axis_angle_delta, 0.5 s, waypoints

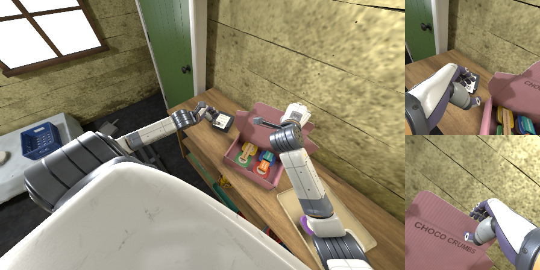R 645 -20 330, 64 -1 -77, 77 -1 64, 42, tips 15 18 124, 21 75 125, 4 75 125, -12 76 122, -28 78 109. L 542 257 232, 48 -63 -62, -79 -61 1, 42, tips 15 -19 124, 21 -75 126, 4 -75 125, -12 -76 122, -27 -78 109. Base. Head 36 54. Camera 109 42 754, 47 34 -81, 58 -81 0

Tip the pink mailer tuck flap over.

right position: 0.4 -0.1 -0.9; rotation: 0.59 -0.74 0.32 0.1; gripper: 4.0; thumb: 0.0 0.2 0.0; index: 0.0 -0.2 0.0; middle: 0.0 -0.3 0.0; ring: 0.0 -0.3 0.0; little: 0.0 -0.3 0.0
left gripper: 4.2; thumb: 0.0 0.0 0.0; index: 0.0 0.0 0.0; middle: 0.0 -0.1 0.0; ring: 0.0 0.0 0.0; little: 0.0 0.0 0.0
base: 0.0 0.0 0.0
